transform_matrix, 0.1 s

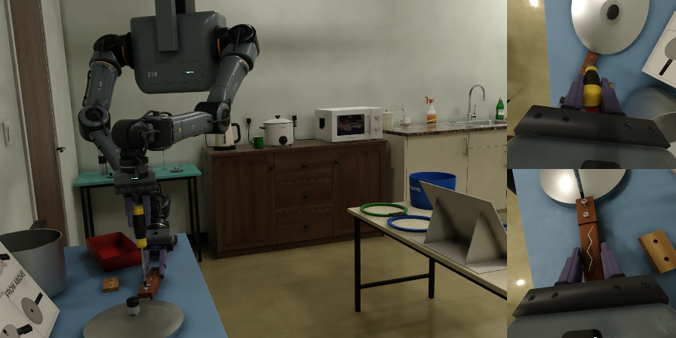R 525 75 35, 69 17 -71, 23 -97 0, 34. L 628 98 215, 0 1 -100, 45 -89 0, 29. Base. Camera 1608 592 513, -96 -20 -17, -20 98 -4
right matrix: 0.688 0.233 0.687 0.525 0.164 -0.972 0.166 0.075 0.707 -0.001 -0.708 0.035; gripper: 0.034
left matrix: 0.894 0.447 0.001 0.628 0.447 -0.894 0.005 0.098 0.003 -0.005 -1.000 0.215; gripper: 0.029
base: 0.000 0.000 0.000

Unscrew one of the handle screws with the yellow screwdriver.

right matrix: 0.688 0.237 0.686 0.525 0.166 -0.972 0.168 0.075 0.707 -0.002 -0.708 0.035; gripper: 0.000
left matrix: 0.897 0.442 -0.001 0.628 0.442 -0.897 0.002 0.098 0.000 -0.003 -1.000 0.209; gripper: 0.000
